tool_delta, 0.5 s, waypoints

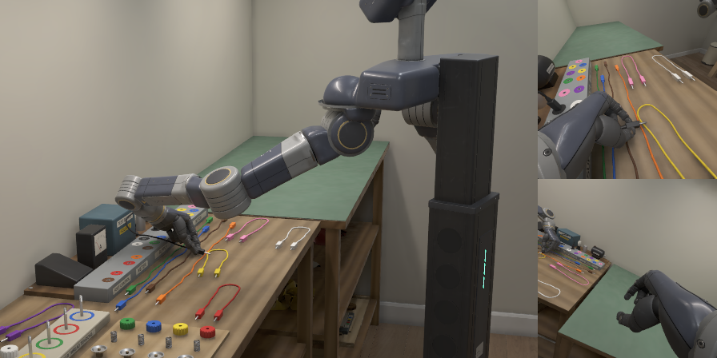R 264 439 2399, -39 91 -17, -91 -34 24, 14, tips 15 26 125, 15 67 125, 6 44 74, -10 40 66, -21 39 60. L -190 664 1976, 50 86 -11, -23 0 -97, 0, tips 15 -37 124, 16 -58 125, 7 -44 64, -10 -41 57, -22 -41 52. Base. Camera 681, 0 24 97, 100 0 0

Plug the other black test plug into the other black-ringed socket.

R500500500500500500499t500500500i500500500m500500500r500500500l500500500 L513500480500494500501t503472488i506529485m500499498r499498499l500500500 B500500500
